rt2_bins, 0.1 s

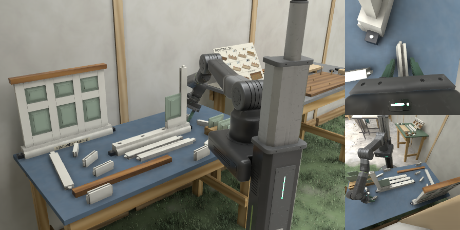R 774 15 24, -9 47 -88, 74 62 26, 41. Base. Camera -1065 682 821, 89 -28 -37, -30 -95 0

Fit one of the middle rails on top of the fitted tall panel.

0 128 128 128 128 128 128 252 128 128 128
